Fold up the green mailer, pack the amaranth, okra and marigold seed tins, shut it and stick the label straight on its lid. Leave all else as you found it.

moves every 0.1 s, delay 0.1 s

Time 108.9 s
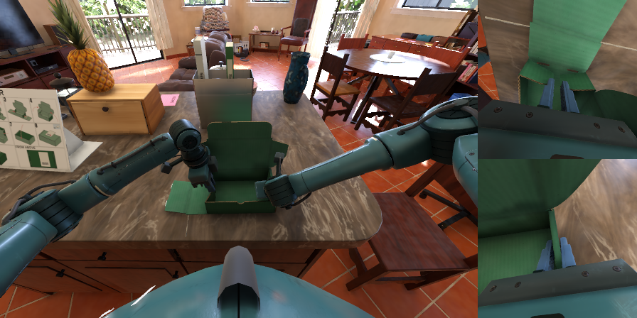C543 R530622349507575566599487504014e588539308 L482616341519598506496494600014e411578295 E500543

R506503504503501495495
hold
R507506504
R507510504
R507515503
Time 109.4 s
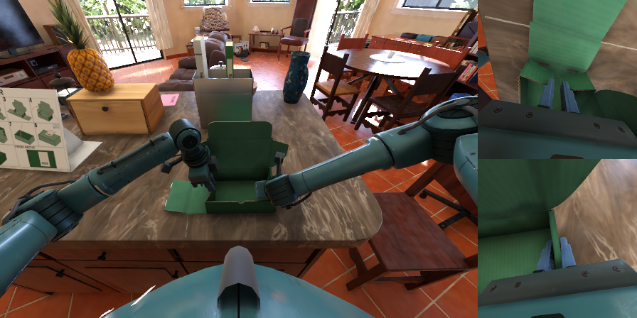C543 R530622349506575566599488504014e588538308 L482615341519598507496494600014e411577296 E500543

R507518503
R507519503
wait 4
R507520503
R507521503
hold
R507522503
hold
R507522503502502494500
hold
hold
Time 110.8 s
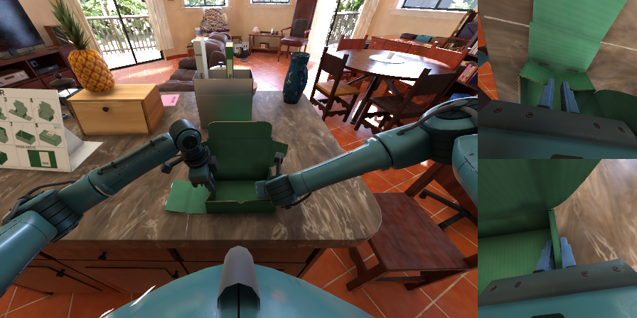C543 R529622350507575566599487504014e587539309 L482615342519598507495493600014e411578296 E500543

R506522503502502496500
R505522503502502497500
R505521503502502498500
R504522503502501499500
R504521503502501499500
hold
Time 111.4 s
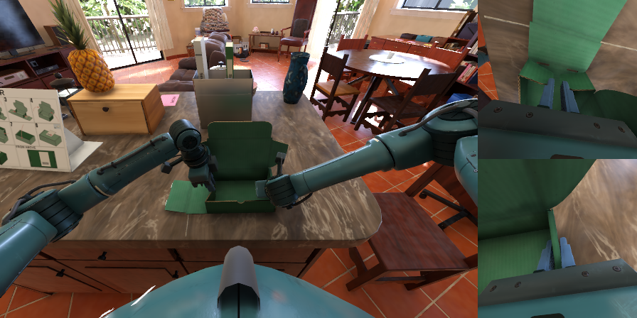C543 R529622350505575566600491503013e589539309 L482615342519598507495493600014e411578296 E500543

hold
R500503503499500500500 L500502503499500500500
hold
hold
R501502501502500497503
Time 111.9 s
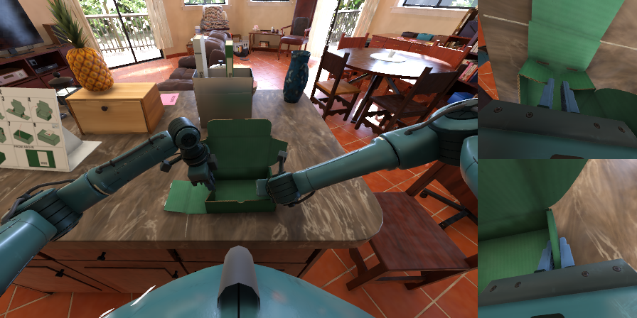C543 R529622349503576565600494503011e590539307 L482614341519598507495494600015e411577295 E500543

hold
R501503501501500498500 L500505500
R500505501501501500500 L500506500
R500507501501501501500 L500507500
R499511500 L500508501
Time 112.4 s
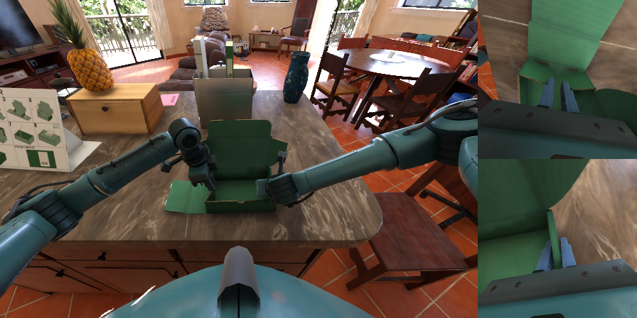C543 R529622349503576565600494503015e590539307 L482615342519598507495494600015e411577295 E500543

R500515500 L500509501
R500518500
R500520500
R500522500
R501522501
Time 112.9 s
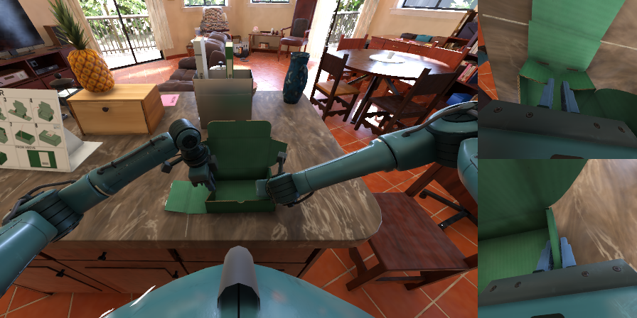C543 R529623350502577564600495503015e590540308 L482615342519598507495493600015e411578296 E500543

hold
R501521502
hold
hold
R501515502504501499504
R501510502
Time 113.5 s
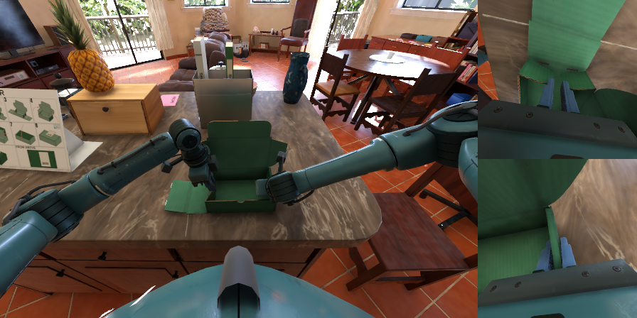C543 R529624350501578562600495504015e590539308 L482615342519598507495493600015e411578296 E500543

R502504502505501496500
R503501503505501493500
R503501502505500492500
R503503502504500492500
R503508502503501494500
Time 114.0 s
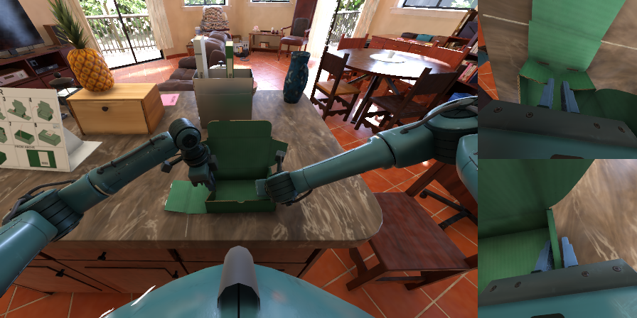C543 R530622349508576564599487504019e587538308 L482615341519598507496494600015e411577295 E500543

R502514501
R502519501 L499508501
R502523501
R503524501
R503525501
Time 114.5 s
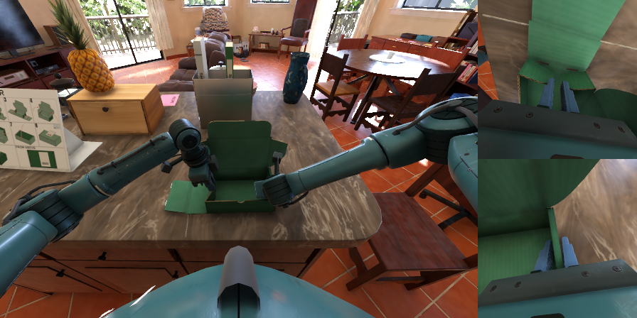C543 R530623350509576565599485504019e586539309 L482615342519598507495493600015e411578296 E500543

hold
R503523502
hold
hold
R501512501505502507488 L489502500
R499503501506502515500 L479494498499502501507
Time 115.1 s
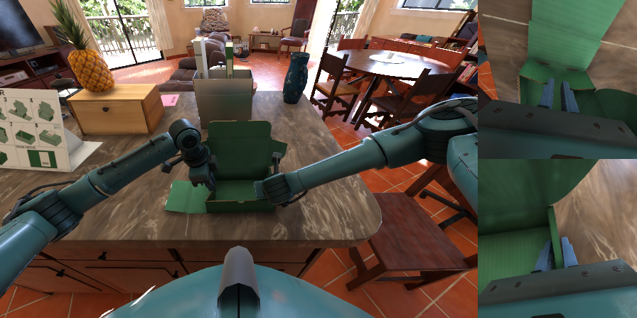C543 R529624350508577563599486504018e588539309 L482615342520598508495493600014e410577295 E500543

R500502501507502510500 L473486494500508502500
R501504500506500503500 L473479492501517503500
L469486494502529504500
L465497498502539505500
R502506501503501499497 L463502499502543506500
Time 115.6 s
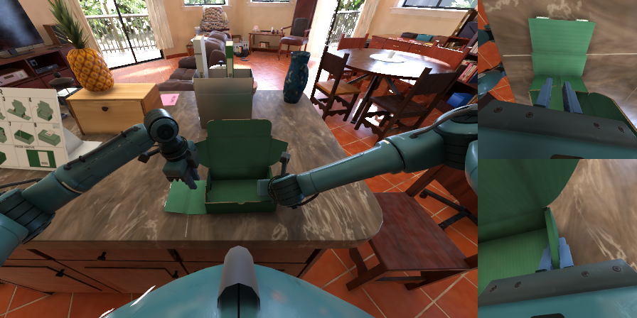C543 R529622349499575566600500503009e592540306 L466608338516599504530492595022e398571290 E500543

L464502499503544506500
L464503498503544506500e482485490
L464503499502544506500
L466504499502544506500
L469508499502541505500
